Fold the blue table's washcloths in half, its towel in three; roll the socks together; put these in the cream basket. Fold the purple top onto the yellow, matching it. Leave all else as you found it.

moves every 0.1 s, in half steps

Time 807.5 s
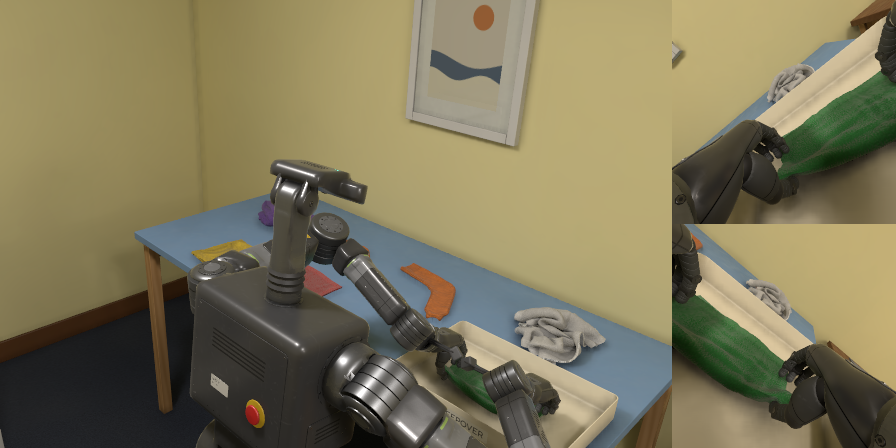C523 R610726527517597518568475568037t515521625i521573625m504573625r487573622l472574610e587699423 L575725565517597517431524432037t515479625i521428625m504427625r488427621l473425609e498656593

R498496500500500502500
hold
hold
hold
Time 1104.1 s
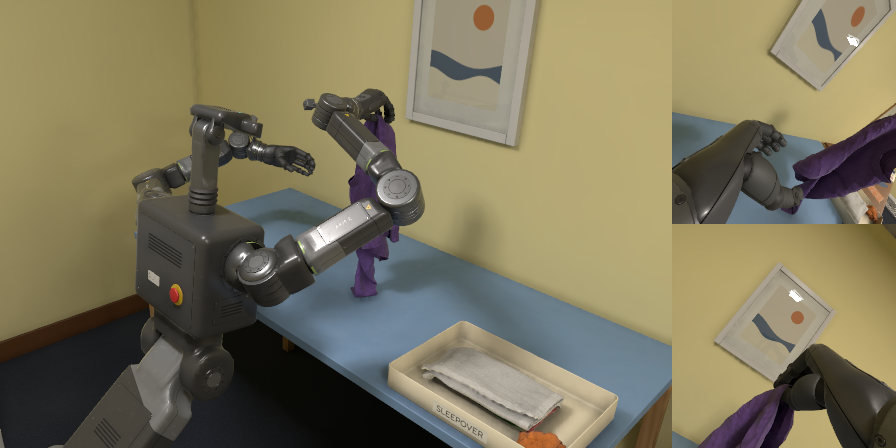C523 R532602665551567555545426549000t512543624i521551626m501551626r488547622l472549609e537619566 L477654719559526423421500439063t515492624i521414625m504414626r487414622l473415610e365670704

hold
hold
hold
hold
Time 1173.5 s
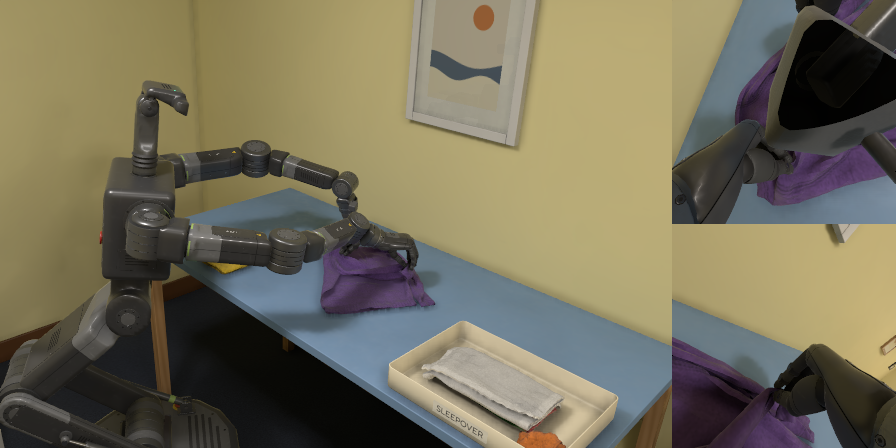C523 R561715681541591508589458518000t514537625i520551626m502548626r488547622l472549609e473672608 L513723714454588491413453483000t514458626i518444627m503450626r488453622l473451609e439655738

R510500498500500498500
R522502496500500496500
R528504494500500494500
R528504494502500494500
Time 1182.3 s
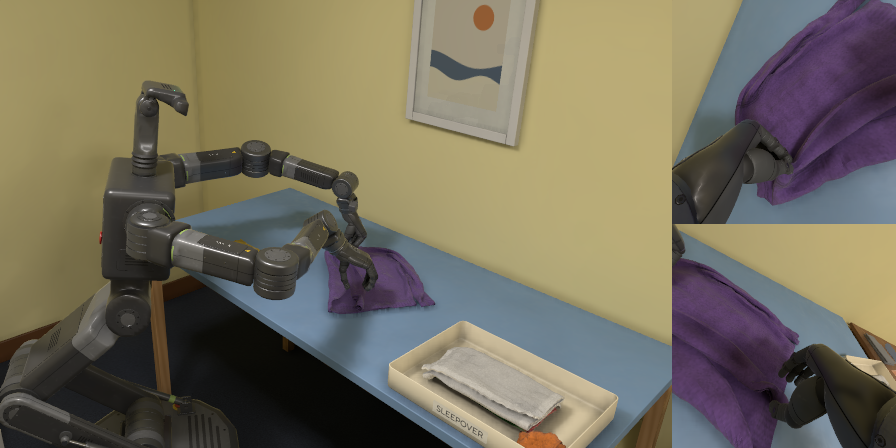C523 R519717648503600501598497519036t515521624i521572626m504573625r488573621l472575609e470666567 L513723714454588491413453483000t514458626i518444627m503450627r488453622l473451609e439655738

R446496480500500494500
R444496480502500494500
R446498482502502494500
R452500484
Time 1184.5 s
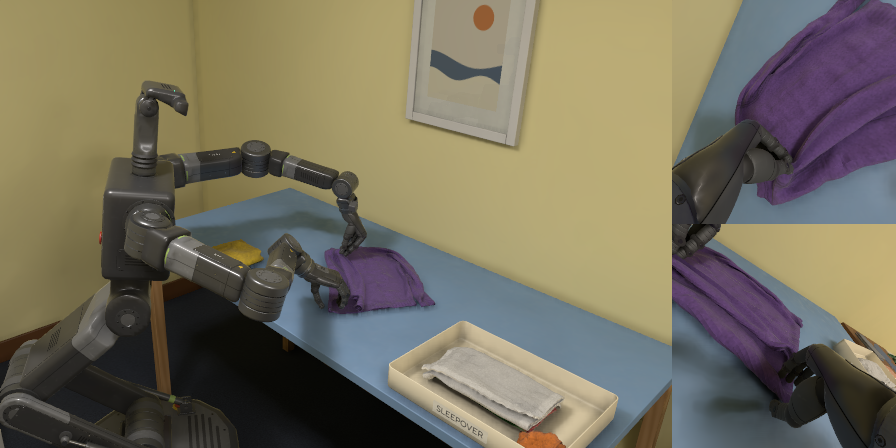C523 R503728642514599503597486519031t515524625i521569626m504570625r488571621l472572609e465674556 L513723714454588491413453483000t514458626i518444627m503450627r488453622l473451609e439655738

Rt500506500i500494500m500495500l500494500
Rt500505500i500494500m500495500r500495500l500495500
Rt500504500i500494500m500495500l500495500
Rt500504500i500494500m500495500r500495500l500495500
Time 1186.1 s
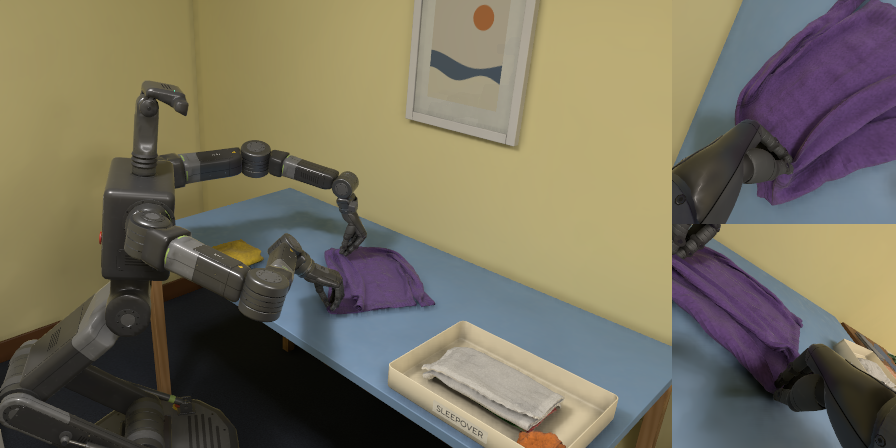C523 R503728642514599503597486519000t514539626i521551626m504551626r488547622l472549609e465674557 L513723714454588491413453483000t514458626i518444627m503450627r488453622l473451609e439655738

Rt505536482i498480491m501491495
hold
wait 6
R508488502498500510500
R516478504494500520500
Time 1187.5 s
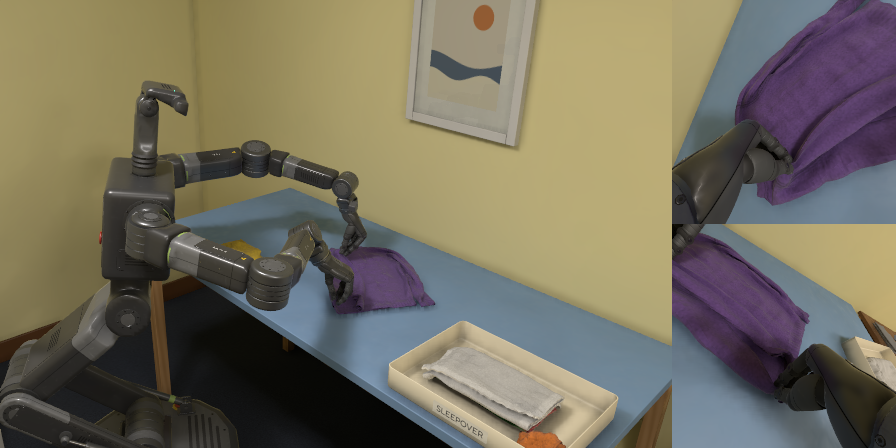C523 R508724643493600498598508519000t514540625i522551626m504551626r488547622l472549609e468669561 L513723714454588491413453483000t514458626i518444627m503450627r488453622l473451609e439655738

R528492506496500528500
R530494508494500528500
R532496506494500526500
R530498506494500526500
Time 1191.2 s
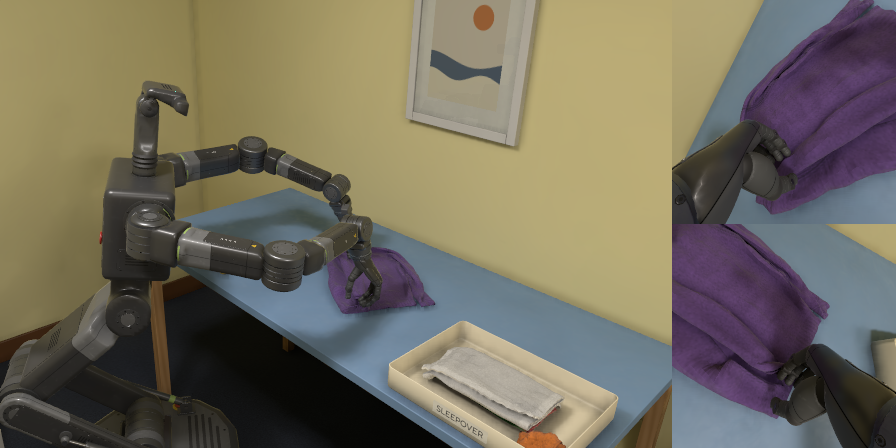C523 R520725645459591492589542517026t515526624i521567625m504567625r488568622l472569609e473668579 L513725714467594494408466482026t515474625i521433625m504432625r488433622l472430609e436654744

R496496498504500474500 L496496500502500482500
R494494498506500468500 L494494500504500478500
R494494500508500468500 L496494498504500478500
R496494500508500468500 L498492498504500478500
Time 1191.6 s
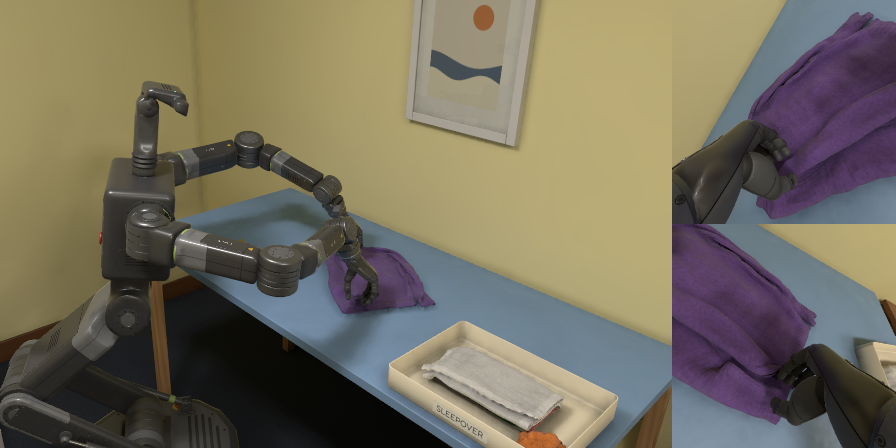C523 R521725645480598496596521519026t515526624i521567625m504567625r488568622l472569609e472667572 L514724714481598496404481481026t515474625i521433625m504432625r488433622l472430609e432651749

R498496500506500468500 L498494500504500478500
R500496500506500468500 L500494500504500478500
R500496500506500468500 L502492500504500478500
R502496500506500466500e492508480 L502492500504500478500e490494510
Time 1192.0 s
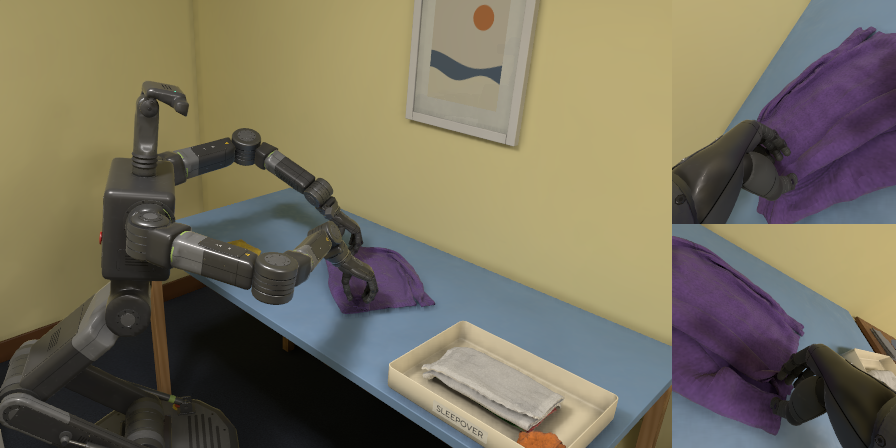C523 R522724645502600500598498519026t515526624i521567625m504567625r488568622l472569609e470669566 L515723715496600499402496480026t515474625i521433625m504432625r488433622l472430609e430650752

R504496502506500466500 L504490500504500476500e490494510
R512494504506498468500 L510486502504500476500
R522492506506498470500 L518484504504500476500
R528492504506500474500 L522484504504500480500
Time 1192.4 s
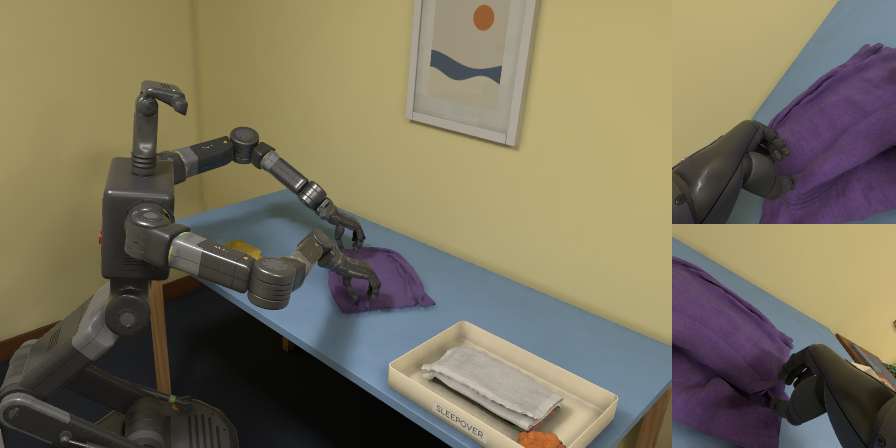C523 R526723646524597505595476519026t515526624i521567625m504567625r488568622l472569609e468671564 L518721715512599502403512481026t515474625i521433625m504432625r488433622l472430609e428649754

R530490504504500482500 L522482506502500484500
R530484506 L520478506
R528480506500500502500 L518476506
R528474508500500506500 L520474506
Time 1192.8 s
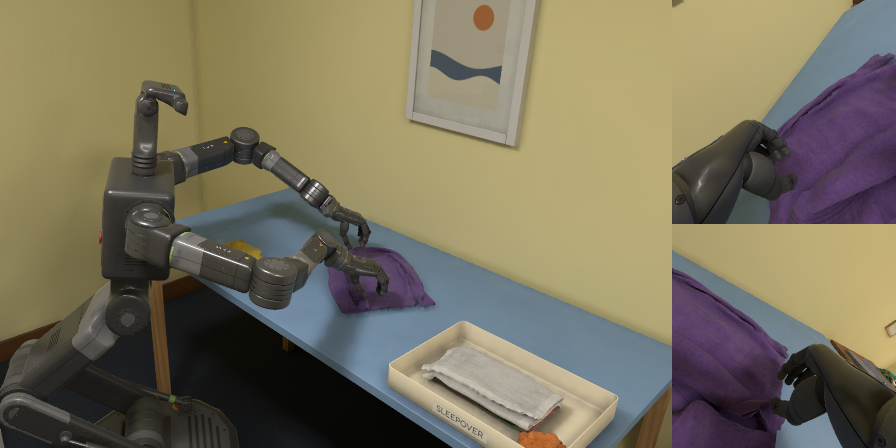C523 R532721647527596506594472519026t515526624i521567625m504567625r488568622l472569609e469672565 L523717716517599503403517481026t515474625i521433625m504432625r488433622l472430609e428649754

R528472506498500508500 L520474506
R528468506498500508500 L518474506
R528464506498500506500 L518472506
R528460506500500506500e510472522 L516472506e508486488
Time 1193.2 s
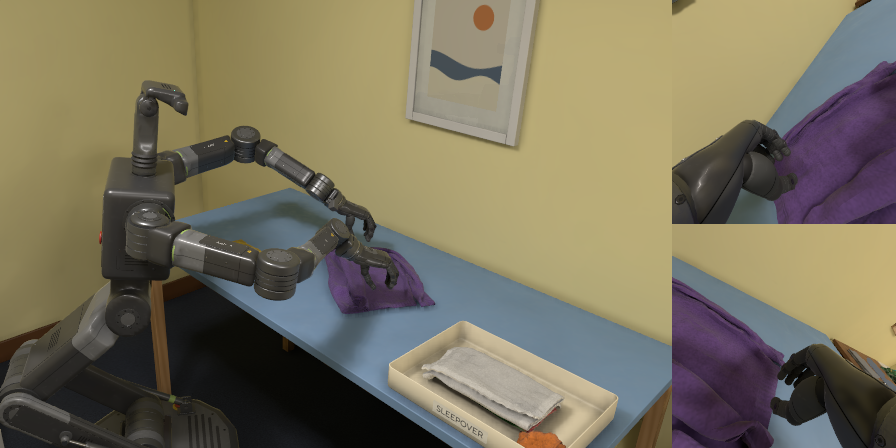C523 R538715649522597504595477519026t515526624i521567625m504567625r488568622l472569609e471668569 L527712718517599502403517481026t515474625i521433625m504432625r488433622l472430609e429648752

R528458504500500506500 L516470506
R528454504498500506500 L516468506
R524456506498500506500 L514468506
R516466504 L508478504
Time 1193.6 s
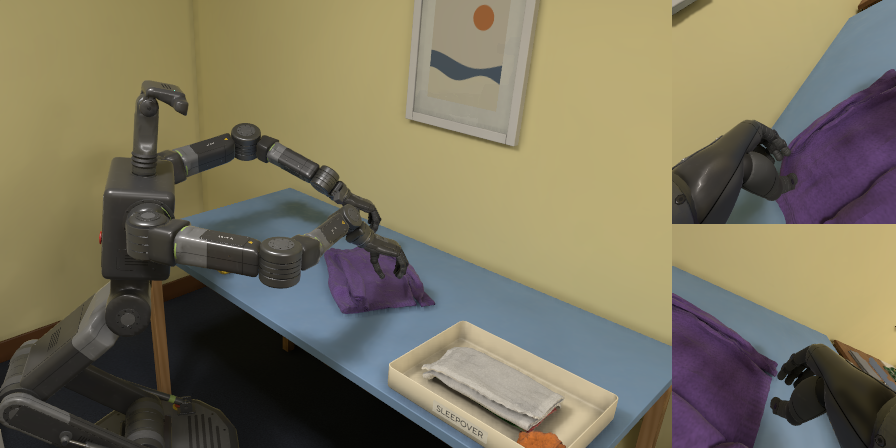C523 R544707650518598504596482519026t515526624i521567625m504567625r488568622l472569609e472662573 L530707719517599502403517481026t515474625i521433625m504432625r488433622l472430609e430645751

R504484502500500502500
L498496500
hold
hold
B504500500
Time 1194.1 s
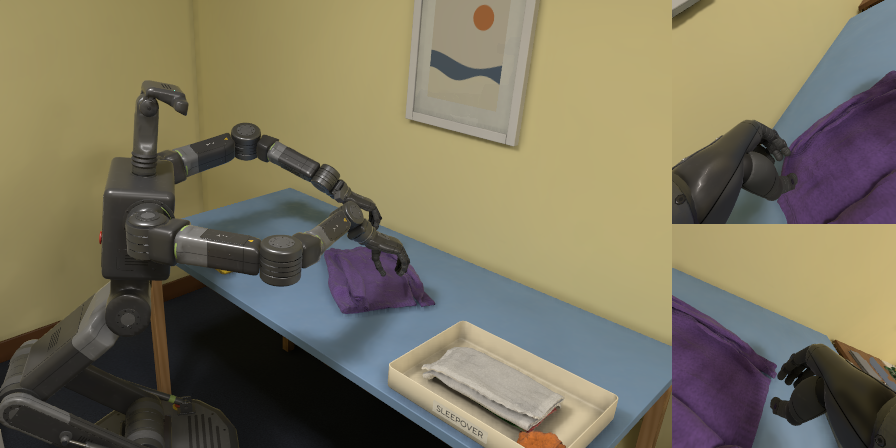C523 R544706650517598504596482519026t515526624i521567625m504567625r488568622l472569609e473662574 L530706719517599503403517481026t515474625i521433625m504432625r488433622l472430609e430645750

B514500500
B526500500
B534500500
B534500500
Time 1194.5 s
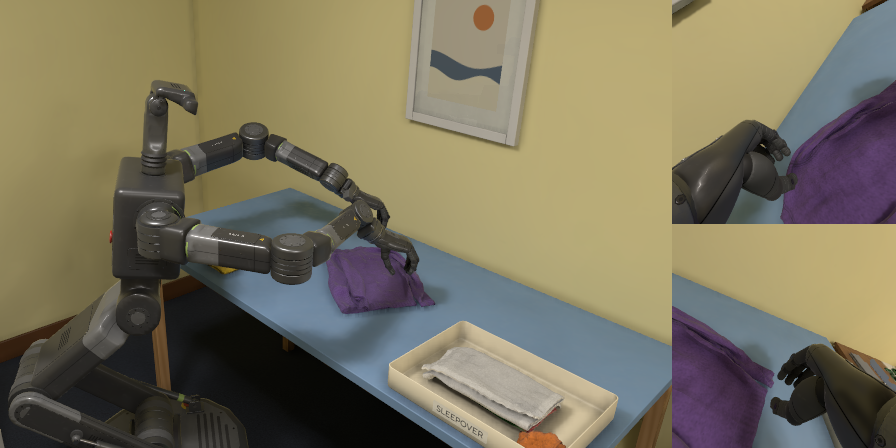C523 R553706652518598504596482519026t515526624i521567625m504567625r488568622l472569609e482662576 L539706721517598503403517481026t515474625i521433625m504432625r488433622l472430609e440645752

B526500500
hold
hold
hold
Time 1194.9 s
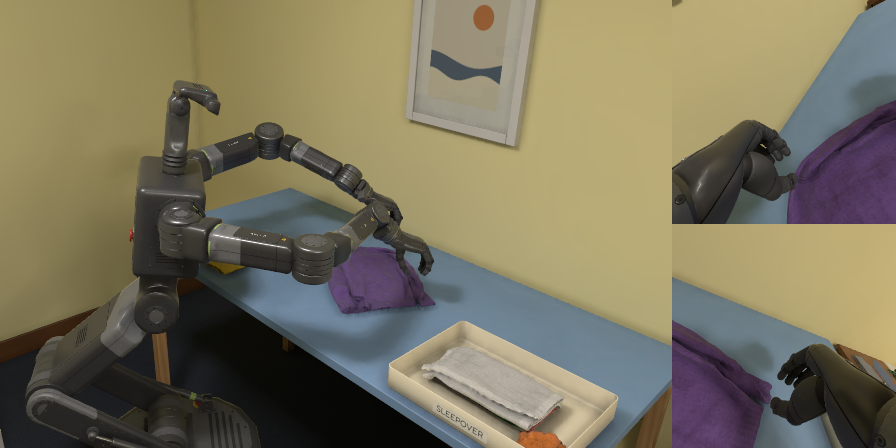C523 R560706654517598504597482519026t515526624i521567625m504567625r488568622l472569609e489661577 L547706723517599503403517481026t515474625i521433625m504432625r488433622l472430609e446644755

hold
hold
hold
hold
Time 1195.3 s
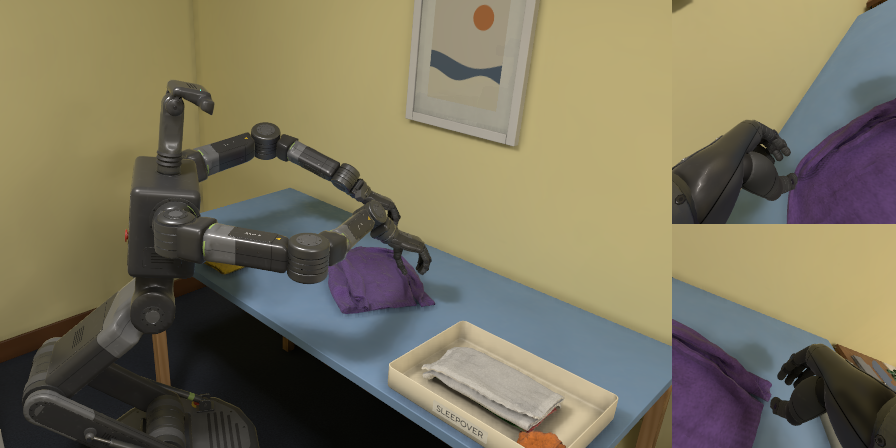C523 R560706654517598504597482519026t515526624i521567625m504567625r488568622l472569609e488662578 L546707723517599502403517481026t515474625i521433625m504432625r488433622l472430609e446645754

hold
hold
hold
hold
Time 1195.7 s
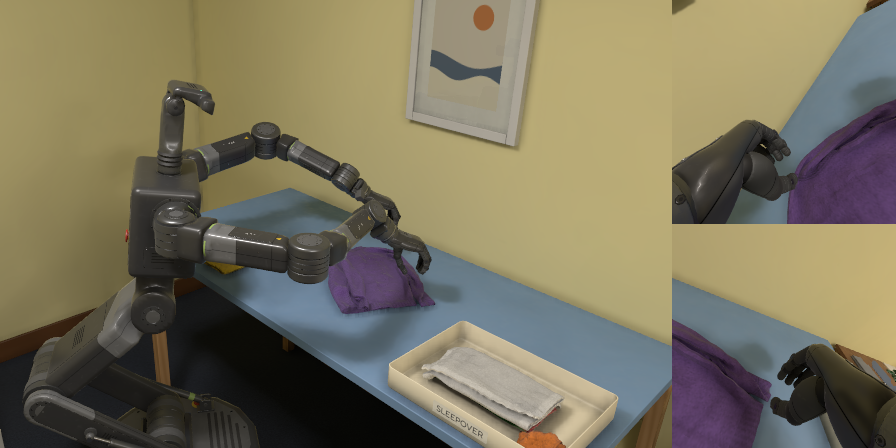C523 R560706654518598504596482519026t515526624i521567625m504567625r488568622l472569609e488662577 L546706723517598503403517481026t515474625i521433625m504432625r488433622l472430609e446645754

R518508508500500502500t500497500i500503500m500503500r500503500l500503500 L516508500500500502500t500502500i500498500m500498500r500498500l500498500
R536518514498500506500t500496500i500504500m500504500r500504500l500505500 L532518502500500506500t500505500i500495500m500495500r500494500l500495500
R544528516498500508500 L538526502498500508500l500495500
R540530514498500508500 L536530502498500508500
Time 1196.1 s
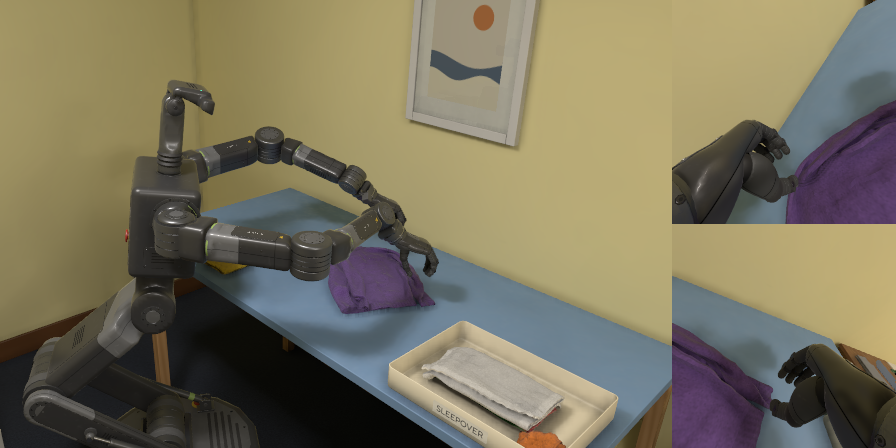C523 R566709656514599503597486520033t515523624i521571625m504571625r488572622l472574609e490663584 L551709723513599502403514481034t515478625i521429625m504428625r488428622l472426609e450648750

R532530512498500508500 L530530502500500506500
R528528512500500506500 L526530502500500506500
R522532510500502506500 L520532500500500506500
R516536510498502506500 L516536500500500506500
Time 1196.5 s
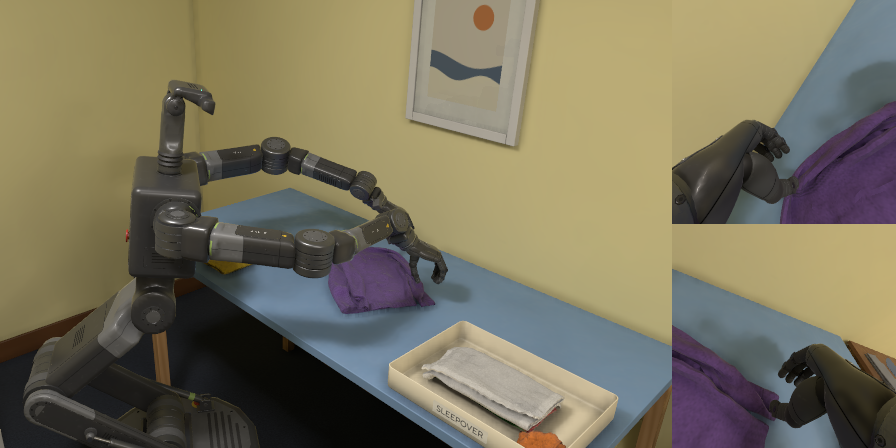C523 R572716658508600502598491519034t515522624i521571625m504571625r488572622l472574609e490666593 L557716724508600501402508481036t515479625i521428625m504427625r488427622l472425609e454654742

R510540508498500506500 L512540500500500506500
R506542506 L508542500
R502546504500500504500 L506544498498500504500
R502544502 L504542498
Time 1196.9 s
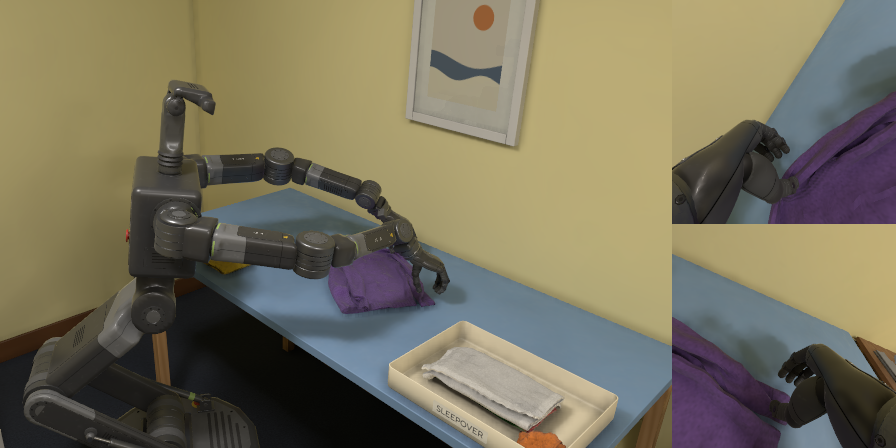C523 R574725660505600501598495519034t515522624i521571625m504571625r488572622l472574609e490670599 L559725724505600501402505481036t515479625i521428625m504427625r488427622l472425609e457661737

R500528502500500502500 L500528498500500502500
hold
L496498500
hold
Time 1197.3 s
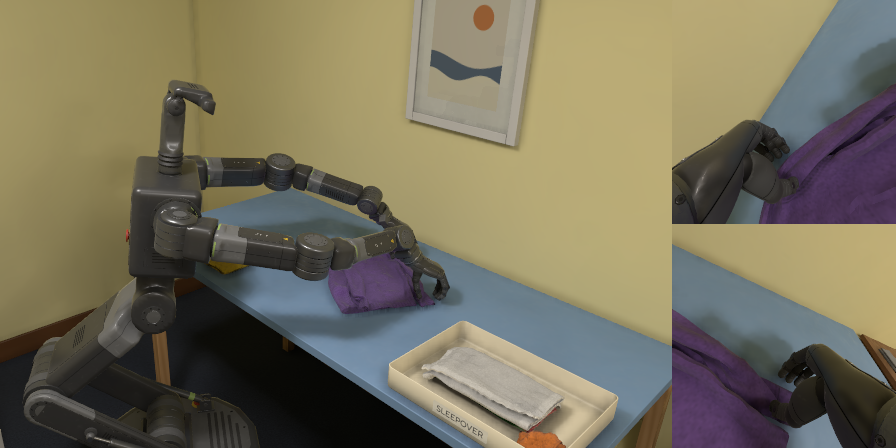C523 R574729660504600501598496519034t515522624i521571625m504571625r488572622l472574609e489672601 L560729723503600501402504481036t515479625i521428625m504427625r488427622l472425609e458664734

hold
R498498500
R498500500 L496500500
R496502500 L496502500
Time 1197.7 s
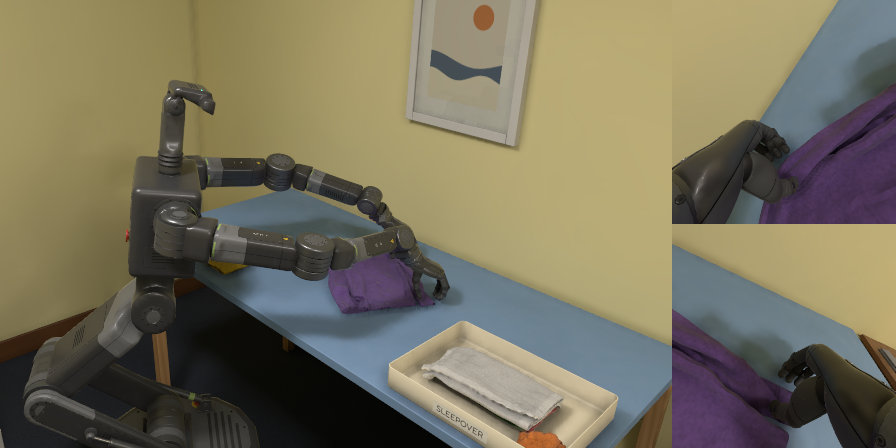C523 R574729660504600501598496519034t515522624i521571625m504571625r488572622l472574609e489672601 L560729724504600501402504481036t515479625i521428625m504427625r488427622l472425609e458664734

R496502500 L496502500
R498502500 L498502500
R498504500 L498504500t500501499
hold
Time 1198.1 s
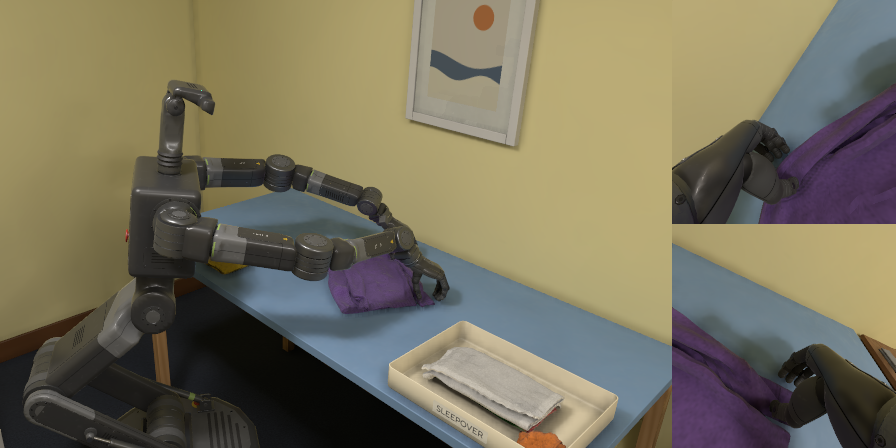C523 R574730660504600501598496519034t515522624i521571625m504571625r488572622l472574609e489673602 L560730724504600501402504481036t515479624i521428625m504427625r488427622l472425609e458665734

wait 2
Rt501500500
hold
Rt501504500i500498500m500497500r500497500l500497500 Lt500499501i500503500m500503500r500504500l500503500
Rt501505500i500495500m500495500r500495500l500495500 L494500498t500496501i500505500m500505500r500506500l500505500
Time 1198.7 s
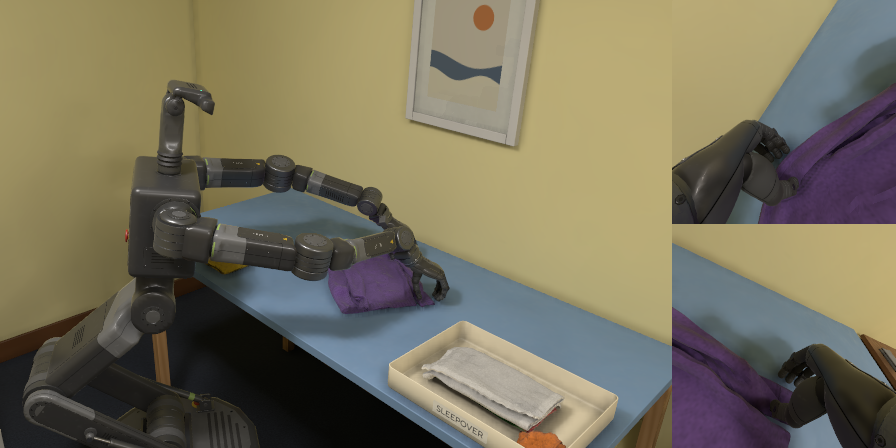C523 R574730660503600501598496519032t515523624i521570625m504570625r488571622l472573609e489673602 L560730724503600501402503481035t515479624i521429625m504429625r488429622l472427609e458665734

R496502498m500495500l501495500 Li500505500l500505500
Rt500504500i500495500m500495500r500495500l501495500 L492502500t501495500i500505500m500505500r500506500l500505500
R496502498t500504500i500495500m500495500r500495500l500495500 Lt501495500i500505500m500505500r500506500l500505500
Rt500504500i500495500m500495500r500495500l500495500 L492502500t501495500i500506500m500505500r500506500l500505500
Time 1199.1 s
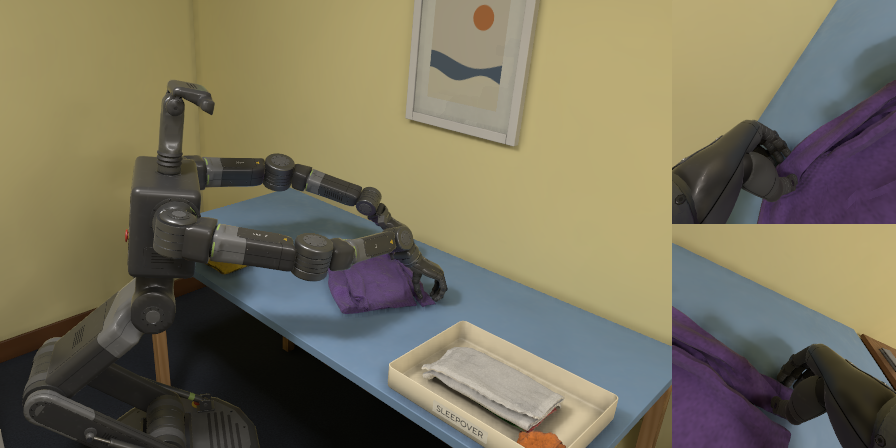C523 R573730660504600501598496519021t515528624i521564625m504563625r488564622l472566609e489673602 L559730723503600501402504481023t515474625i521436626m504435625r488436622l472433609e458665735

R496502498t500504500i500495500m500495500r500495500l500495500 Lt500495500i500506500m500505500r500506499l500505500
Rt500504500i500495500m500495500r500495500l500495500 L492502498t500494500i500506500m500505500r500506499l500505500
R496504498t500504500i500495500m500495500r500495500l500495500 Lt500494500i500506500m500505500r500506500l500505500
Rt500505500i500495500m500495500r500495500l500495500 L492502498t500494500i500506500m500505500l501505500
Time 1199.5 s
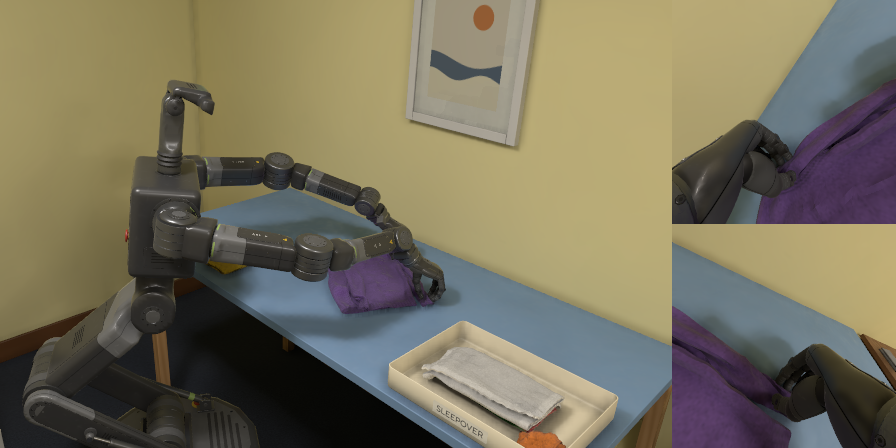C523 R573730660504600501598496519011t515532624i521558626m504557626r488558622l472560609e489673601 L558730723503600501402504481012t515469625i521443626m504441625r488443622l472439609e457664736

R496502498t500505500i500495500m500494500r500495500l500495500 Lt500494500i500506500m500505500r500504500l501505500
Rt500505500i500494500m500494500r500495500l500495500 L494502500t501493500i500507500m500505500r500505500l500505500
R496504498t500505500i500494500m500494500r500495500l500494500 L494502500t501493500i500507499m500505500r500505500l500505500
Rt500505500i500494499m500494499r500495500l500494500 L492504500t501492499i500507498m500506500r500505500l500505500
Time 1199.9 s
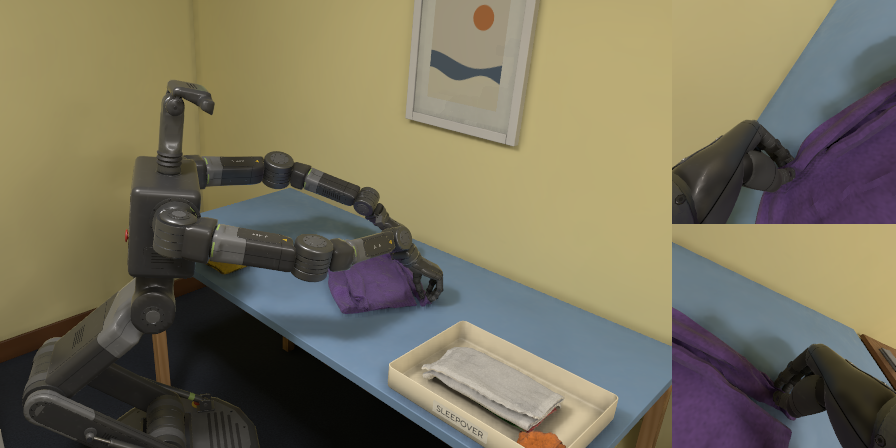C523 R573730660504600501598496520001t515536625i521552626m504551626r488552622l472553609e489673601 L557730723504600501402504481003t514465626i521448626m504446626r488449622l472446609e457664737

Rt500506499i500494498m500495499r500495500l500495500 L492504500t501496499m500506499r500505500l500505500
Rt501504499i500496499m500498499r500496500 Li499504499m500507499l500505500
Rt502516495i499490497m500495498 L496502500t501484495i498510497m500504498
R496504498t503527489i498484493m501492495 Lt503472489i498516493m500505496
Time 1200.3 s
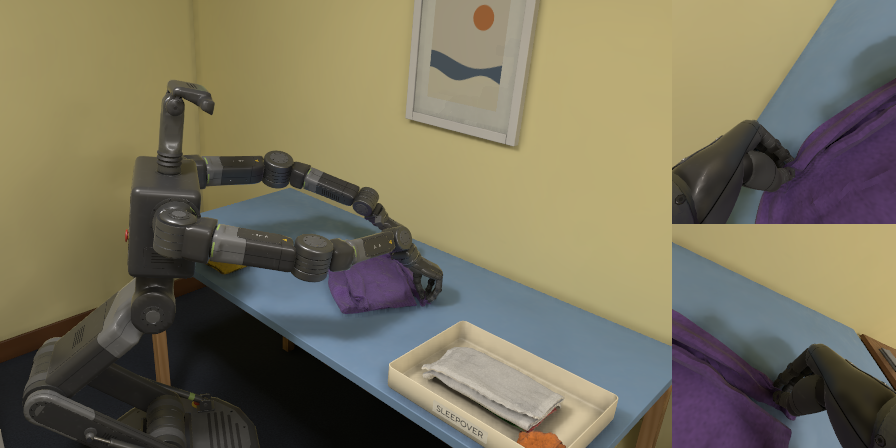C523 R573730660504600501598496520000t515536625i522551626m503550626r488548622l472549609e489673601 L557730723504600501402504481000t514464625i521448626m504450626r488453622l472451609e456663738

Rt504534484i497480491m501490494 Lt504463483i498520491m501507494
R498502498
R498502498m501489494
Rt504534484 L498502500
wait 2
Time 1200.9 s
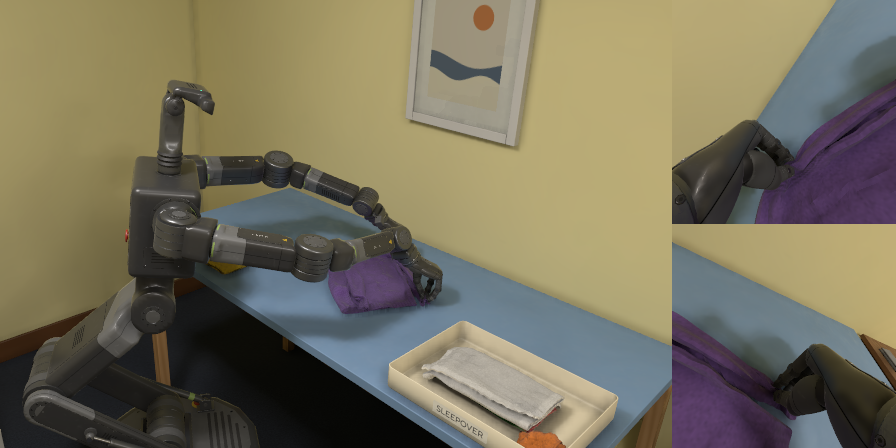C523 R573730660504600501598496519000t514537625i521551626m502550626r488547622l472549609e489673600 L557730723504600501402504481000t515462625i522447626m505448625r488453622l472451609e456663738

R488484494500500498500 L490488498500500498500
R480468490500500496500 L484474496502500496500
R472456488500500492500 L480464496502500494500
R468456488 L478466494502500492500
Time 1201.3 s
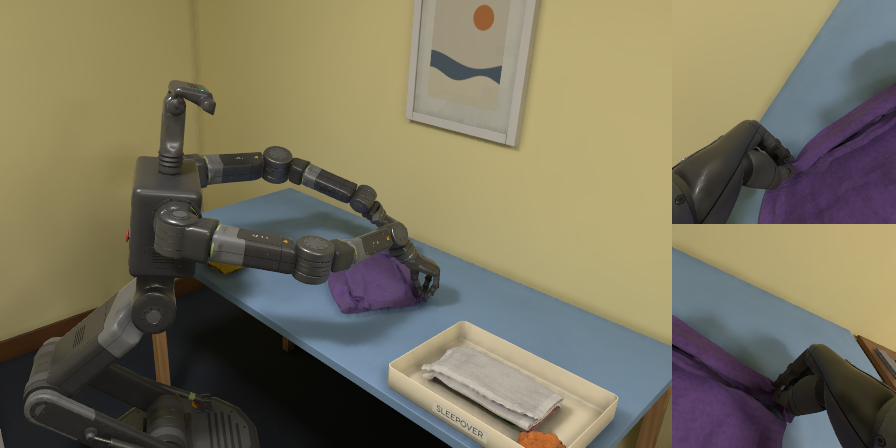C523 R570725659506600501598494520000t514537625i521551626m502550626r488547622l472549609e490671594 L555727722506600502402506481000t515462625i522447626m505448625r488453622l472451609e455660742

R466462488500502496500 L478472496502500492500
R464468490 L478480496500500492500
R462472490 L478484498500500492500
R458472488 L476486496502500492500
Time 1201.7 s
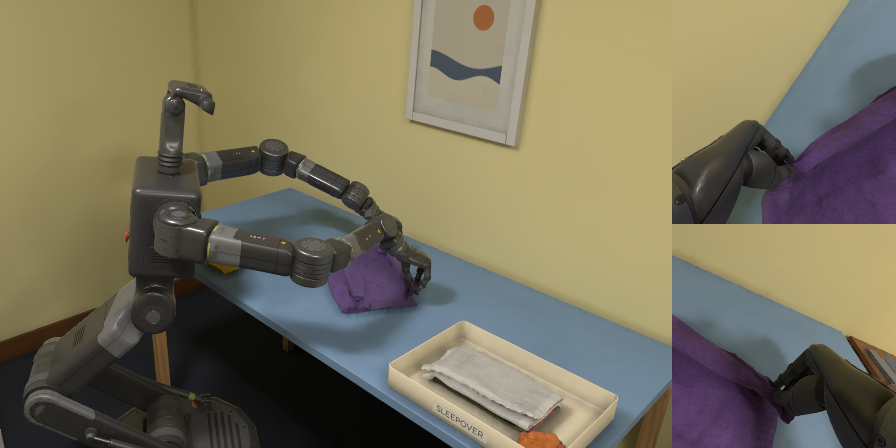C523 R563719657508600501598492519000t514537625i521551626m502550626r488547622l472549609e489669586 L551722722512599502403512481000t515461625i522447626m505448625r488453622l472451609e451656748

R454474488e496484466 L474486494502500492500
R452476488 L474488496502500492500e488486518
R452478488 L474492496502500492500
R452482490 L476494496502500492500
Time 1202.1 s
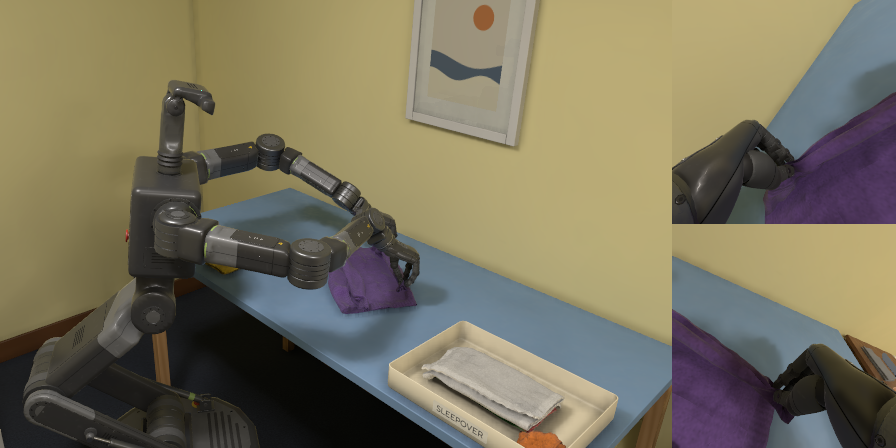C523 R554714654508600501598491519000t514537625i521551626m502550626r488547622l472549609e488666578 L546720721517598504403518481000t515461625i522447626m505448626r488453622l472451609e448653753

R452486492 L478494496500500494500
R452490494498498502500 L480496498500500494500
R452490494498498504500 L482498496500500494500
R452490494500500506500 L482500496502500494500
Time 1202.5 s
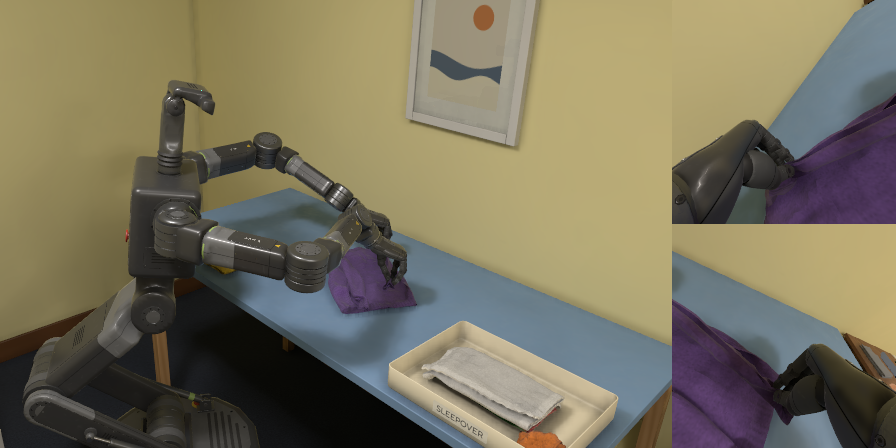C523 R545712653507600501598493519000t514537625i521551626m502550626r488547622l472549609e487665574 L543720720522598504404522481000t515461625i522447626m505448626r488453622l472451609e446654756

R450490496500500506500 L482500496502502494500
R448492498498500506500e496492488 L482500498502500494500
R448494500e498490492 L484500498500500494500
R448494500498500504500 L484498498500500494500
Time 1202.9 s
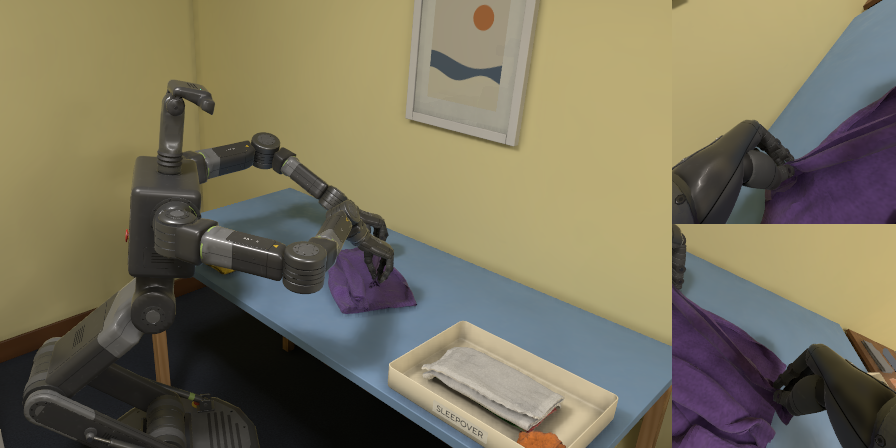C523 R535711653504600500598496519000t514537625i521551626m502550626r488547622l472549609e486664571 L540720719526596505405526481000t515461625i522447626m505448626r488453622l472451609e444654758

R450496502498500506500 L484500498502500496500
R452494504500500506500 L484500498502500496500
R452496506500500506500 L486502498502500494500
R452498508498500506500 L484502498500500494500
